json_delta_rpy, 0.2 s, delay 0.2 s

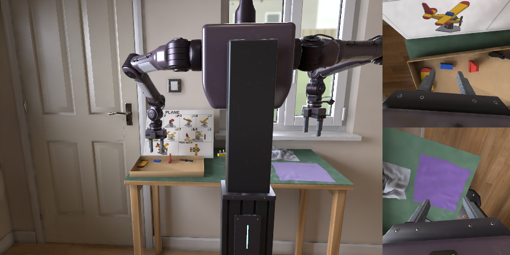R 366 -371 213, -1 0 -100, -94 -34 1, 76. L 493 417 71, -1 0 -100, -18 -98 0, 50. Base. Camera -915 117 514, 97 7 -21, 7 -100 -1

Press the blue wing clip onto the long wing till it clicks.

{"left": {"position": {"x": -0.3, "y": -0.1, "z": -18.6}, "rotation": {"roll": -0.5, "pitch": 0.0, "yaw": 0.4}}}
